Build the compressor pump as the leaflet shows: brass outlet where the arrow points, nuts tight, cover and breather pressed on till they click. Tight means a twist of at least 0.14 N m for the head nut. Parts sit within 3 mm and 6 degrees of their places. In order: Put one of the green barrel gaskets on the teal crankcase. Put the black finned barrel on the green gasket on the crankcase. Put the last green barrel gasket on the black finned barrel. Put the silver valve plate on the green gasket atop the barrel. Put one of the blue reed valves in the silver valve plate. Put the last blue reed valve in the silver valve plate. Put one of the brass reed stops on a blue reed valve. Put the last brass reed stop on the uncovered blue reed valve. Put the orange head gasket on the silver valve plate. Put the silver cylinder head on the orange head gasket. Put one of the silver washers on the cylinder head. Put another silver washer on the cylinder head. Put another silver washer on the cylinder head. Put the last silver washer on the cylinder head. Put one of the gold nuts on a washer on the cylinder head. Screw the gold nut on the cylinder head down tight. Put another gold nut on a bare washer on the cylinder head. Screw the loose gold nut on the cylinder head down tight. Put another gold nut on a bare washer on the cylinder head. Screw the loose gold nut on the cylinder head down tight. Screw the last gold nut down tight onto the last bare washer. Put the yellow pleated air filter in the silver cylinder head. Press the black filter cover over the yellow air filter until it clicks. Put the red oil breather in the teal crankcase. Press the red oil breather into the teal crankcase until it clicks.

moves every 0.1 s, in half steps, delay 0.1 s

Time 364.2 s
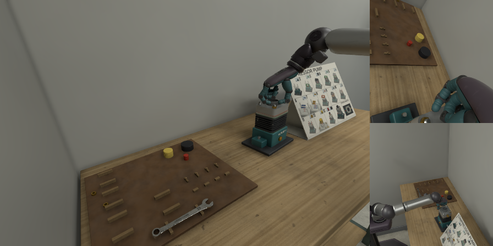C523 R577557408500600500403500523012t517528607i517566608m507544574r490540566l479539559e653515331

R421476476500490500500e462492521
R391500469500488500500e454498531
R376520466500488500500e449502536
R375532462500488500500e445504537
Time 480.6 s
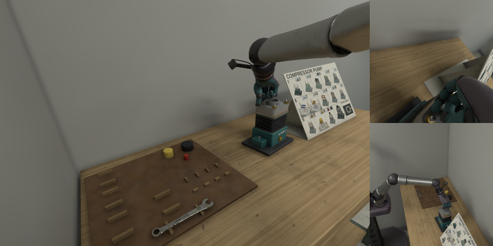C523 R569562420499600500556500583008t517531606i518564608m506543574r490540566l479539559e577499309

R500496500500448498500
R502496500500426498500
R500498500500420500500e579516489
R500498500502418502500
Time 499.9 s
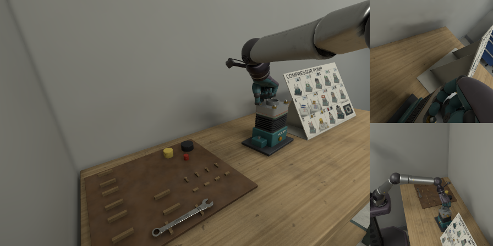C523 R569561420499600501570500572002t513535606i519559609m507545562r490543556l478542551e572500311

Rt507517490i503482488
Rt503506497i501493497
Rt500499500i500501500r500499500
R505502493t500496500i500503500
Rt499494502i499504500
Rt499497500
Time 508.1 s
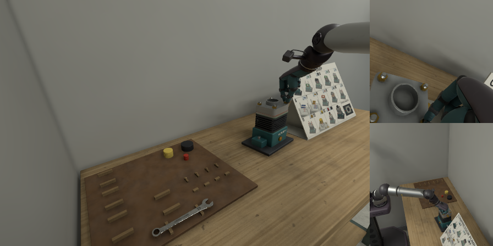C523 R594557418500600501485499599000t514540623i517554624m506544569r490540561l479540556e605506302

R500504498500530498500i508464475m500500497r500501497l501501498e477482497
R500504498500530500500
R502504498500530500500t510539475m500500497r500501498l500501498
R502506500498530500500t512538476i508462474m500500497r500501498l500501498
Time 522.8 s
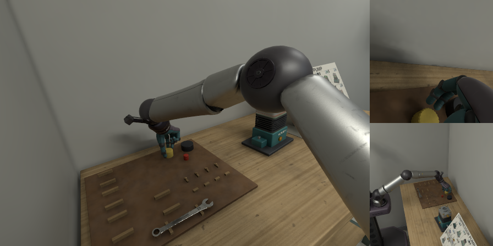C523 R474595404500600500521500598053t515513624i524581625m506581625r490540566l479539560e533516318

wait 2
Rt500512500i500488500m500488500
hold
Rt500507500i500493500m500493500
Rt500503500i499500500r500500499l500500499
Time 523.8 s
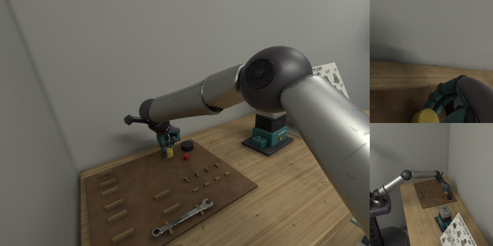C523 R474595404500600500521500598033t515524624i523572625m506572625r490540564l479539557e533516318

R502482500r500500497e509500502
R502472498r500500497l500500498
R503472497i499493499r500500497l500500498
R502480498
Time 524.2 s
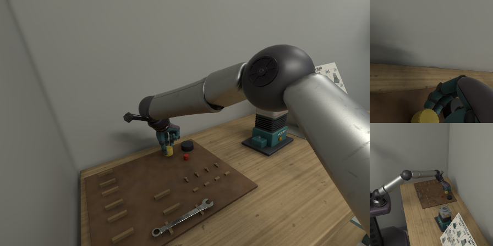C523 R474592404500600500521500598032t515524624i524571625m506571625r490540560l479539555e534516318

Rt501513497r500501497l500501498
hold
hold
R533478503r499501499l500501499
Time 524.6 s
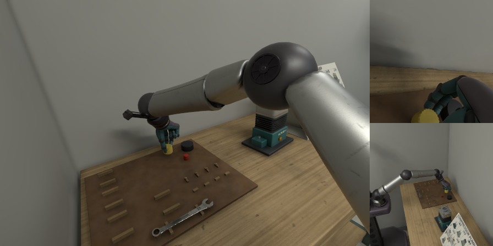C523 R474591404500600500521500598032t515524624i524571625m506571625r490541557l479540552e534515318

R567458508
R600438515
R612432516r500502499l500501499
R614430516
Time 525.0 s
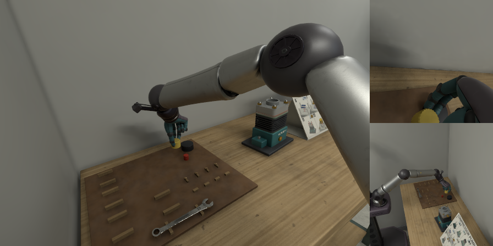C523 R487583406500600501521499598032t515524624i524571625m506571625r490542556l478541551e543507316

R616428515e579456478
R616428515500498502500
R616428515
R616428515
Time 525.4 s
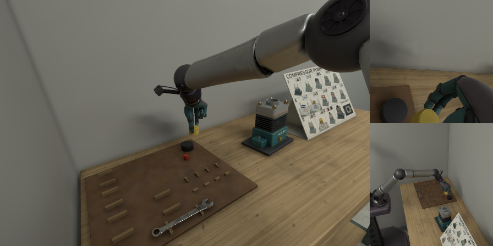C523 R504572408500600501520499598032t515524624i524571625m506571625r490543556l478542551e553501312

R614428514498500500500
R614428516
R614430516e559486479
R616432515e557488481
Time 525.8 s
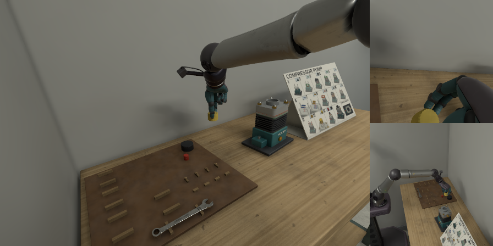C523 R523560411499600500520500598032t515524624i524571625m506571625r490543556l478542551e564496307

R620436514e558492483
R622442516
R624454516500498500500
R629466519
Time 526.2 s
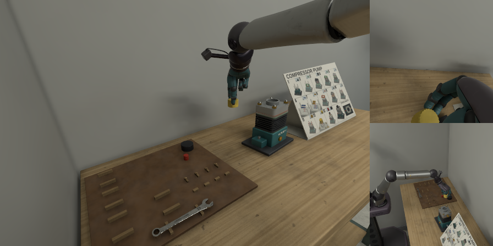C523 R546549414499600500520500598032t515524624i524571625m506571625r490543556l478542551e576494303

R631476518
R633488518
R631496516e556520502
R618502513
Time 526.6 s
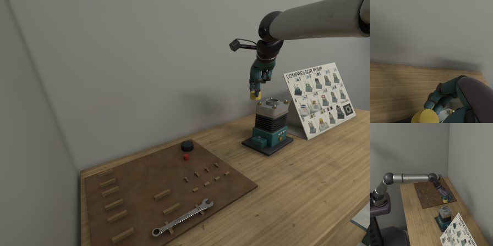C523 R566546417499600500519500598032t515524624i524571625m506571625r490543556l478542551e582495302

R595504512
R561502505
R527500502
hold
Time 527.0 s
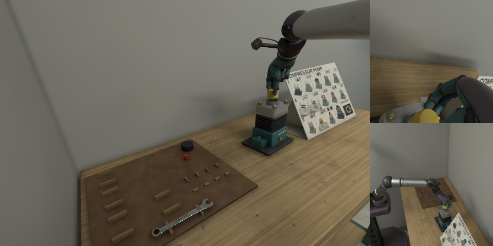C523 R581547419499600500519500598032t515524624i524571625m506571625r490543556l478542551e589498303

hold
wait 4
R497498497
R497496495
hold
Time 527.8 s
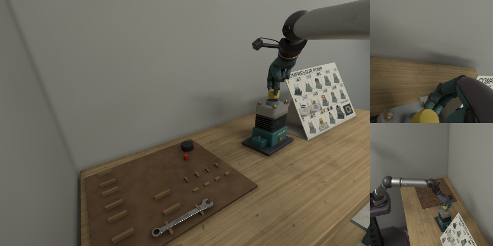C523 R581547419499600500519500598032t515524624i524571625m506571625r490543556l478542551e590498303

hold
hold
R500510498
R500520498
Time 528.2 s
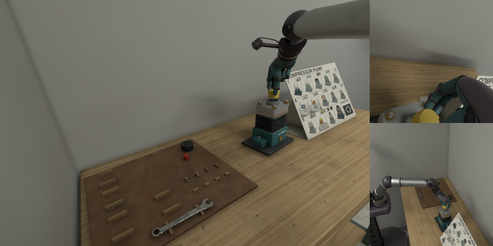C523 R581547419499600500519500598032t515524624i524571625m506571625r490543556l478542551e590498303

R502524498
R502520498
R502516498
R500514498
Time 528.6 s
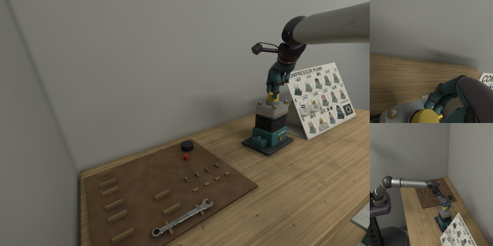C523 R581551419499600500519500598032t515524624i524571625m506571625r490543556l478542551e590498303

R500514498
R500512498
R500508498
hold
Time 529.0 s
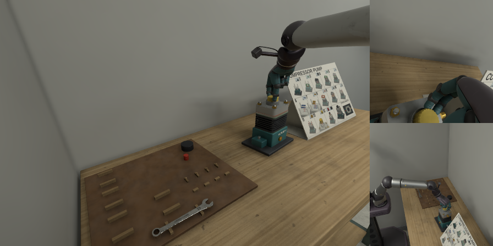C523 R581554419499600500519500598032t515524624i524571625m506571625r490543556l478542551e590498303

R499500496
hold
Rt502513497
hold
Rt501507499i500497499m500496499
Rt499500500i500499500m500500501
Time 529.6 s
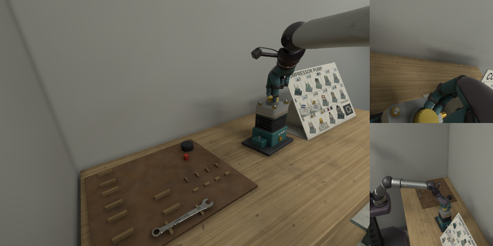C523 R581554419500600500519500598032t515524624i524571625m506571625r490543556l478542551e590498303

Rt499498500i500502500m500502500
Rt499496500i500504500m500505500
Rt500493500i500508500m500509500r500499502l500499501
Rt500493500m500509500r500496504l501498505
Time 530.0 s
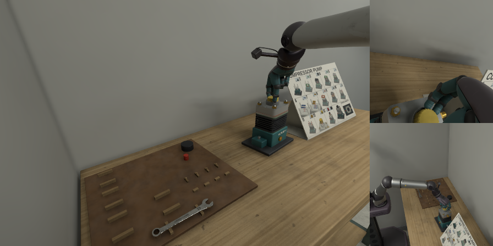C523 R581554419500600500519500598037t515521624i524573625m506573625r490543556l478542551e590498303

Rt500496500m500504500r500499505l500499504
Rr500499503l501498504
Rm500499500r500501504l501499504
Rl501499504
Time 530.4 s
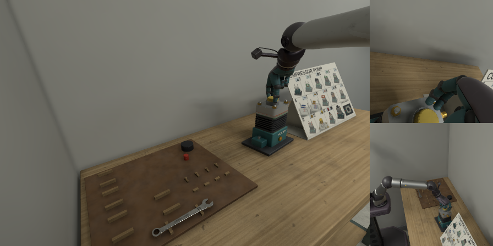C523 R581554419499600500519500598050t515515624i524579625m506580625r490541561l478540555e590498303

Rr500501503
Rr500500502
hold
Rr500499501
R500496498t500494500i500506500m500506500r500499501
R500484498t500491500i500509500m500509500
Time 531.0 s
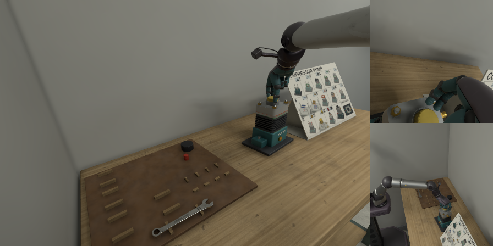C523 R581554419499600500519500598050t515514624i524580625m506580625r490541565l479539559e590498303

R500470498
R500456498
R493454495m500501500
R468458493
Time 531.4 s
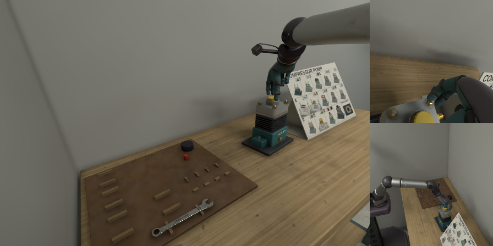C523 R581550419499600500520500598067t514506624i524588625m506588625r490540566l479539559e590498303

R436468489500500498500
R403490487e463486500
R384514483e460488503
R375536481
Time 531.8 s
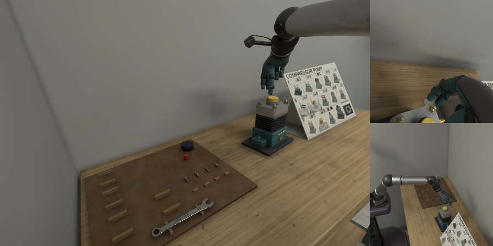C523 R572545418500600500520500598068t514505624i524588625m506588625r490540566l479539559e585496303

R375544481
R375548481
R375548482
R375550482
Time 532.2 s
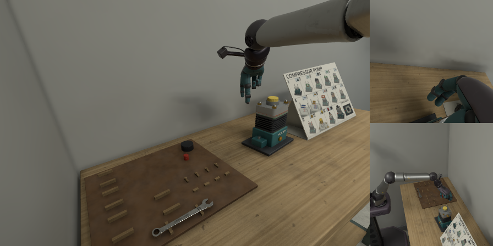C523 R551552415500600500520500598068t514505624i524588625m506588625r490540566l479539559e577495304

R377548482e446512522
R375548482e444516525
R375548482500502500500e440520526
R375550482e434524527
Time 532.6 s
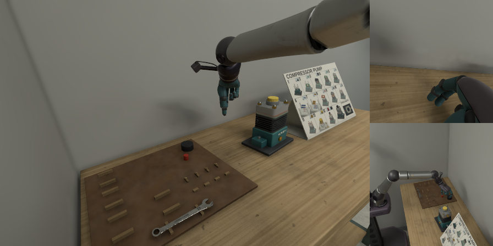C523 R530560413500600500520500598068t514505624i524588625m506588625r490540566l479539559e568496307

R377550482e430528528
R377550482e430534526
R377548482e426538527
R382546483e426540525
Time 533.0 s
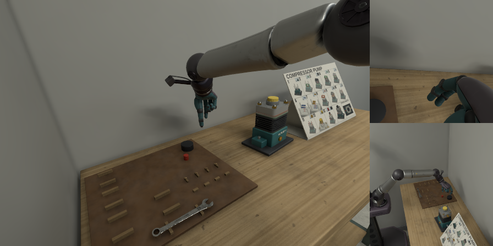C523 R506570410501600499520500598068t514505624i524588625m506588625r490540566l479539559e553502313

R394542482e431540521
R428528487502500500500
R464514494
hold
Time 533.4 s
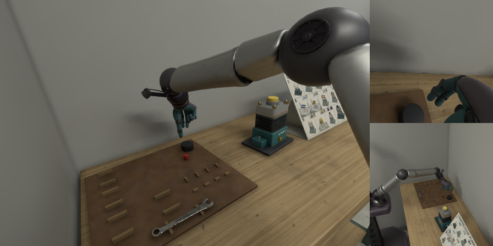C523 R490576408501600499520500598068t515505624i524588625m506588625r490540566l479539559e545507315

hold
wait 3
R504498499
hold
R504498499
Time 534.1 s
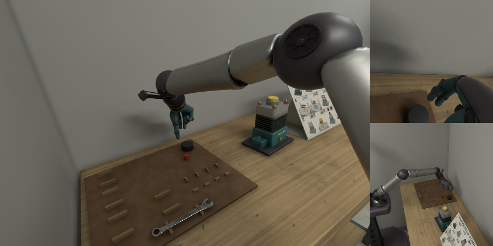C523 R489577408501600500521500598068t514505624i524588625m506588625r490540566l479539559e544507316

hold
hold
R510518510
R517536523500500502500
R526554533
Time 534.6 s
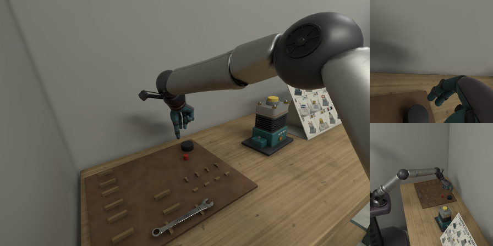C523 R489577408501600500520500598068t515505624i524588625m506588625r490540566l479539559e544507316

R526556535
R523554528
R516552519
R508548510500502502500
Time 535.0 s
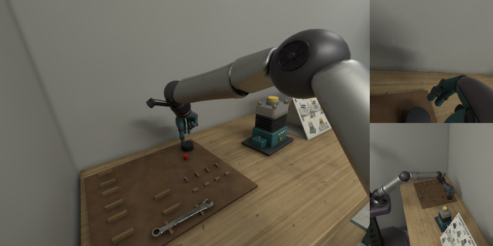C523 R493587414500600500521500598068t514505624i524588625m506588625r490540566l479539559e545512320

R503546503
R502538500
R502530498500500500500
R502516498
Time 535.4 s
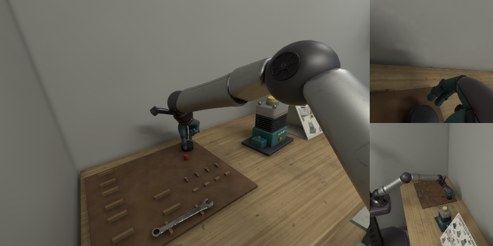C523 R494595416499600500521500598068t514505624i524588625m506588625r490540566l479539559e544515322

hold
hold
hold
Rt500507500i500494500m500494500
Rt500513500i500488500m500488500
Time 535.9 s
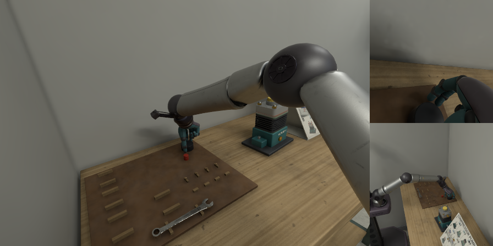C523 R494597415500600500521500598068t514505624i524588625m506588625r490540566l479539559e543516322

Ri500488500m500488500
Rt501504500i500498500m500498500
Rt501508499i499498499m500498499r500500498l500501498
Rt501514498i499495499m500495498r500500497l501500497
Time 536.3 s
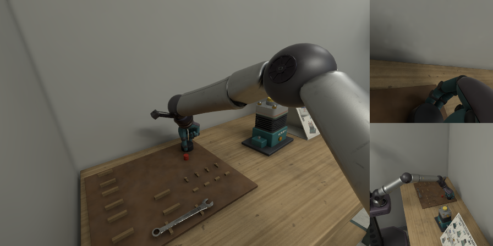C523 R494597415500600500521500598049t515515624i524578626m506578625r490540566l479539559e543516322

Rr500500497l501500497
R502492500t501513498i500492499m500492499r500500497l501500497e505504505
R502486500t501513498r500500497
R502476500r500500497l500500498
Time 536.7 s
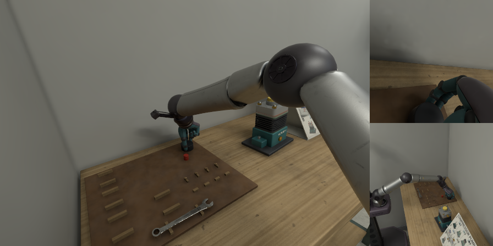C523 R494597415500600500521500598046t515517624i524578625m506578625r490540562l479539556e544516322

R502472498r500500497l500500498
R502476498
hold
Rt500514498r500501498l500501499
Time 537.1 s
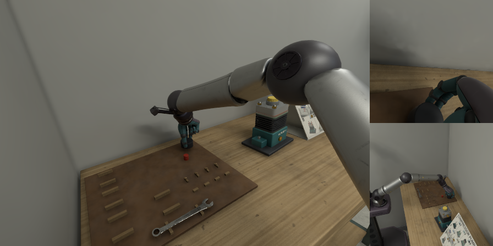C523 R494593416500600500521500598046t515517624i524578625m506578625r490540559l479539553e545515322

hold
hold
R531474499t501514498r499501499l500501499
R562448503
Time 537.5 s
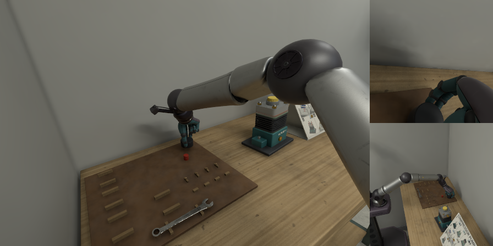C523 R494593416500600500521500598046t514517624i524578625m506578625r491541557l479540552e545515322

R595422504
R607412503500498500500r500502499l500501499
R611410502e576454471
R611408504
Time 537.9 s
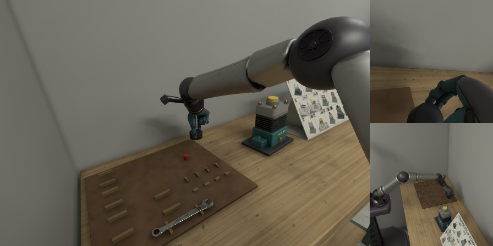C523 R506582416500600500521500598046t514517624i524578625m506578625r490542556l478541551e553507318

R611410504
R611410504
R613410504
R613410504
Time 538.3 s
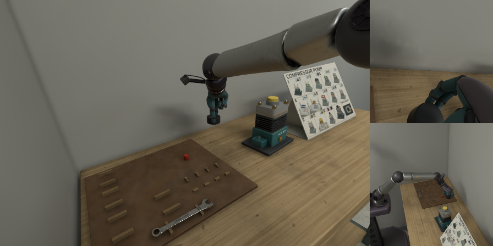C523 R525567417500600500520500598046t514517624i524578625m506578625r490543556l478542550e565500312

R615414503
R619422502500498500500e556488477
R626434503e559494481
R632448504e560500483
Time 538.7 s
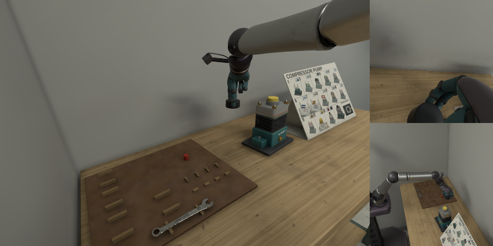C523 R544553417500600500520500598046t514517624i524578625m506578625r490543556l478542550e574496307

R636464505e558504485
R636478505
R624490503
R603498502
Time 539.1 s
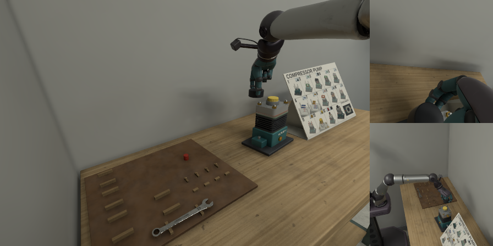C523 R567546418500600500519500598046t514517624i524578625m506578625r490543556l478542550e584497304

R566500500
Rt502514498
R508500498
hold
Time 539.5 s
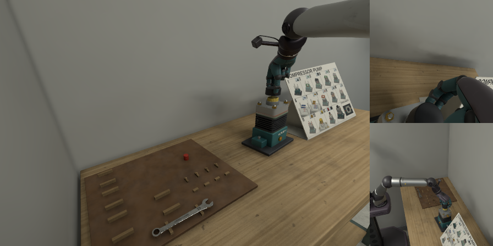C523 R581546419500600500519500598046t514517624i524578625m506578625r490543556l478542550e589498303

hold
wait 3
R497498497
hold
hold
